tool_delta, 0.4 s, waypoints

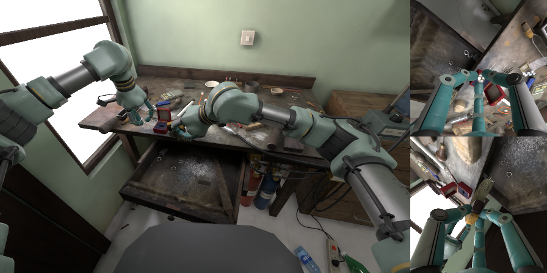R -84 359 439, -58 69 43, -34 27 -90, 10, tips 0 -22 146, 4 6 146, -6 6 144. L -241 370 509, 2 98 17, -80 -9 59, 15, tips 0 17 146, 9 -5 144, -17 -9 146. Base. Head 3 41. Camera 453, 0 66 75, 100 0 0

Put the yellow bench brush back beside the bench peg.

R516484469524492561499t500521491i477483480m519485484 L500500500501501500486t500496498i500500500m504505498 B500500500
